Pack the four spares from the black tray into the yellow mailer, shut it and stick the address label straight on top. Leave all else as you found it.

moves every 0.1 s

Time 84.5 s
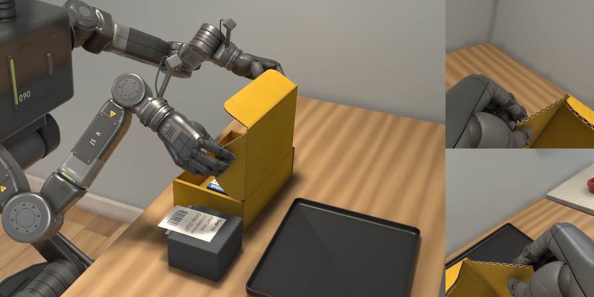C531 R506639476579559514519498402000t515538623i522550625m504553625r488557621l472549609e414663458 L537639543541559430413502451000t517460624i521446625m504448624r488444621l472450610e471650629

R499502518500512500500 L485502488501488500500i499508497
R500502518500511500500 L485502487501489500500
R501503517499510499500i497488495m500496498 L486503486500491499500
R502503516499509499500 L487503486500492499500t497487495i499510496r500501500
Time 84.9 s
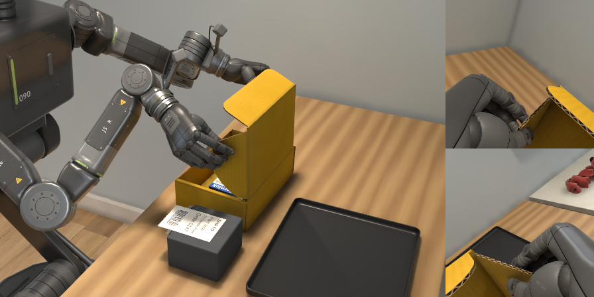C531 R506640481581558501503497400000t516538623i521551625m504551624r488556620l472549609e419662466 L533640540553558438422504437000t518460624i521443626m504448625r487444621l472450610e473654619

R503503513i499489496m500498499r500501500 L489503487
R503504510500502500500 L491503487500500500500
R504503507 L494502489
Rt499513496m500500501 L495502490e501499497
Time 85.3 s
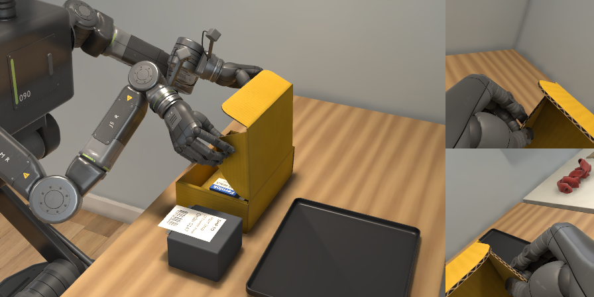C531 R506640485582557495497497400000t518538624i523553626m504550623r488557620l472549609e421662470 L531640538558557441427505432001t518460624i520441626m503446626r487445621l472450610e474656614

R503501505t497512496i497486494m500499500 L496502491t496488496i500514496m501505497r500501500e502498498
L496502492500503501500
Lt495489496m501506497
hold
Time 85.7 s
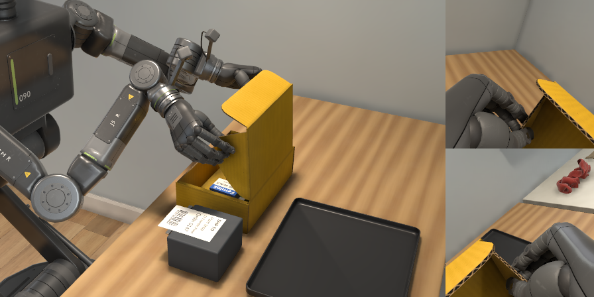C531 R507640485582557495496496400000t517538624i520554626m504551624r488557620l472549609e422662471 L531640537558557442427505432002t518460624i520441627m504446626r488446621l472450610e474655614

hold
R503502504 L496502491t494489495r500501500
R503502506t498511496m501498498 L495502489
R504502507 L495502488
R504502507 L495502488
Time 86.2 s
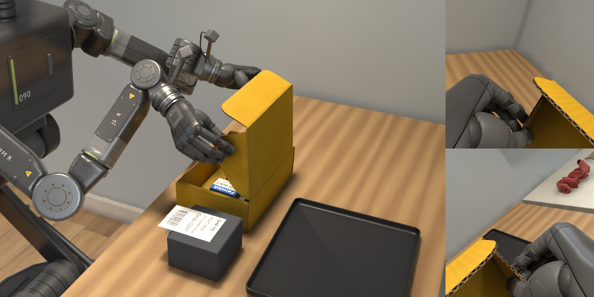C531 R507640486582557494496496400000t517539624i520555627m504552624r488557620l472549609e422661471 L530640536558557442427505431004t518461624i520439627m504445626r488447621l472450610e475655613

R504502507 L495503489t493488495i501516494r500501500
Rt497510497
hold
hold
hold
